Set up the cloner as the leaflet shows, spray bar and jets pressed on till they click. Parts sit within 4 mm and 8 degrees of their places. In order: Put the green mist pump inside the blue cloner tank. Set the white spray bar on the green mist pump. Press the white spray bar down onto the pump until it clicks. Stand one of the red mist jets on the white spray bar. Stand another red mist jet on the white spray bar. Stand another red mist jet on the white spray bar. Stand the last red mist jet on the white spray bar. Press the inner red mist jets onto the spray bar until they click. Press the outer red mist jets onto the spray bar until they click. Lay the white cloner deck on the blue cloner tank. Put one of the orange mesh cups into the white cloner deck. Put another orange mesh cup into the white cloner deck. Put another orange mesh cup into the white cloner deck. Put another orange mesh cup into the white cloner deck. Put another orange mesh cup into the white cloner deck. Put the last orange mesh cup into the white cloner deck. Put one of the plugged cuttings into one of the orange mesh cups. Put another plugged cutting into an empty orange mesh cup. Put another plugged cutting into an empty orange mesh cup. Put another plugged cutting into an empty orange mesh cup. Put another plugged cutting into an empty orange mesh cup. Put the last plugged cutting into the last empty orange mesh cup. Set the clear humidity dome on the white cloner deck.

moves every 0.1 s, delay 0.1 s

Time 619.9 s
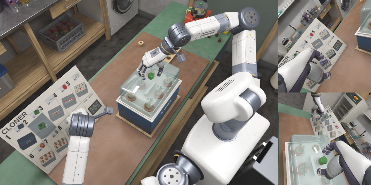C555 R513683405499600497402499483066t515507624i524587626m507588625r490541561l478541555e612644446 L445700351501600498552497414029t515475625i523431625m507432625r490460566l479461559e449686256

Rr500501503l501498503
Rr500501503l501499503
hold
R502491499e503494496
R506474497e506489493
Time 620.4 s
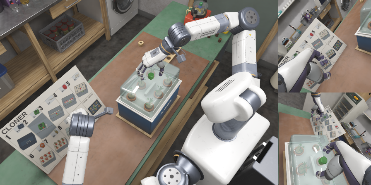C555 R513682405499600497402499483070t515504624i524589626m507589625r490540566l479539559e612643445 L445700351501600498552497414029t515475625i523431625m507432625r490460566l479461559e449687256

R517463493l500500501
R532464488
R544471485
R549475483e536500493
R540482486e529500493
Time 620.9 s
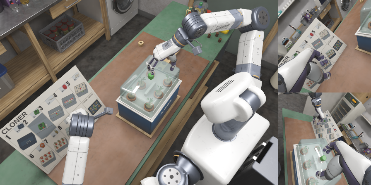C555 R529667400499600497401498483070t515504624i524589626m507589625r490540566l479539560e624641442 L445700351501600498552497414029t515475625i523431625m507432625r490460566l479461559e449687257

R522490492
hold
hold
hold
hold
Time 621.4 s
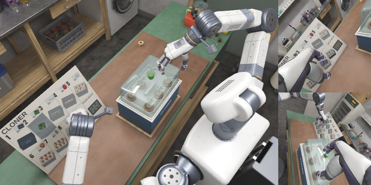C555 R534664398499600497402499483070t515504624i524589626m507589625r490540566l479539560e628641441 L445700351501600498552497414029t515475625i523431625m507432625r490460566l479461559e449687257

hold
hold
hold
hold
hold
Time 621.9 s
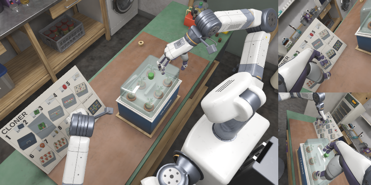C555 R534664398499600497402499483070t515504624i524589626m507589625r490540566l479539560e628641441 L445700351501600498552497414029t515475625i523431625m507432625r490460566l479461559e449687257

hold
hold
hold
hold
hold
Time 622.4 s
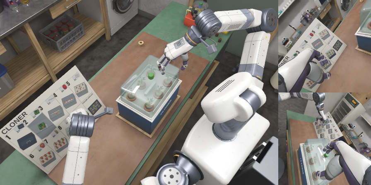C555 R534664398499600497402499483070t515504624i524589626m507589625r490540566l479539560e628641441 L445700351501600498552497414029t515475625i523431625m507432625r490460566l479461559e449687257

hold
hold
hold
hold
hold
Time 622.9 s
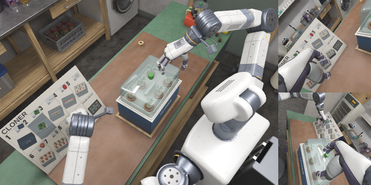C555 R534664398499600497402499483070t515504624i524589626m507589625r490540566l479539560e628641441 L445700351501600498552497414029t515475625i523431625m507432625r490460566l479461559e449687257

done
